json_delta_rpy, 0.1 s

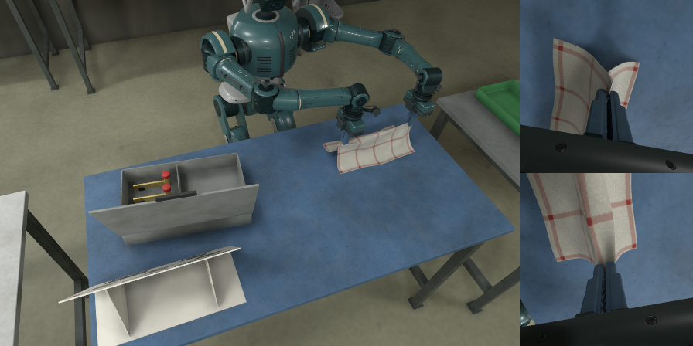R 494 71 120, 0 0 -100, 99 -16 0, 2. L 541 357 120, 1 0 -100, 99 -16 1, 3. Base. Camera 1137 -694 1075, -54 33 -77, 51 86 2

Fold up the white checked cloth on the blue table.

{"right": {"position": {"x": -2.6, "y": 0.4, "z": 12.7}}, "left": {"position": {"x": -3.1, "y": 0.4, "z": 12.4}, "grip": 0.00}}
